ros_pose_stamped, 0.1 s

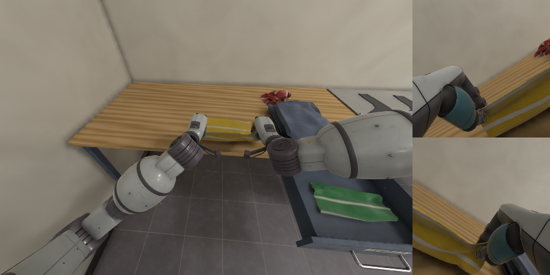R 714 -173 895, 57 1 -82, 82 0 57, 0, tips 20 52 153, 27 69 156, 5 59 154. L 712 70 892, 57 -1 -82, -82 0 -57, 0, tips 20 -49 153, 31 -63 155, 5 -60 153. Base. Head 5 45. Camera 235 7 1328, 70 6 -71, 9 -100 0
right_pose: {position: {x: 0.7143, y: -0.1731, z: 0.8951}, orientation: {x: 0.674, y: 0.676, z: 0.212, w: 0.209}}
right_gripper: {position: 0.0000}
right_thumb: {thumb_x: 0.0199, thumb_y: 0.0518, thumb_z: 0.1533}
right_index: {index_x: 0.0269, index_y: 0.0688, index_z: 0.1561}
right_middle: {middle_x: 0.0046, middle_y: 0.0588, middle_z: 0.1536}
left_pose: {position: {x: 0.7123, y: 0.0695, z: 0.8920}, orientation: {x: -0.676, y: 0.674, z: -0.213, w: 0.208}}
left_gripper: {position: 0.0000}
left_thumb: {thumb_x: 0.0199, thumb_y: -0.0488, thumb_z: 0.1531}
left_index: {index_x: 0.0314, index_y: -0.0625, index_z: 0.1550}
left_middle: {middle_x: 0.0049, middle_y: -0.0601, middle_z: 0.1529}
base: {forward: 0.0000, left: 0.0000, turn_left: 0.000}
head: {pan: 0.087, tilt: 0.785}

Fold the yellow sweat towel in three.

right_pose: {position: {x: 0.7269, y: -0.1737, z: 0.9042}, orientation: {x: 0.684, y: 0.690, z: 0.174, w: 0.164}}
right_thumb: {thumb_x: 0.0252, thumb_y: 0.0817, thumb_z: 0.1403}
right_index: {index_x: 0.0287, index_y: 0.0441, index_z: 0.1460}
right_middle: {middle_x: 0.0065, middle_y: 0.0511, middle_z: 0.1493}
left_pose: {position: {x: 0.7262, y: 0.0702, z: 0.9012}, orientation: {x: -0.687, y: 0.686, z: -0.171, w: 0.166}}
left_gripper: {position: 0.0004}
left_thumb: {thumb_x: 0.0247, thumb_y: -0.0792, thumb_z: 0.1401}
left_index: {index_x: 0.0280, index_y: -0.0411, index_z: 0.1451}
left_middle: {middle_x: 0.0065, middle_y: -0.0530, middle_z: 0.1489}
base: {forward: 0.0000, left: -0.0002, turn_left: 0.000}
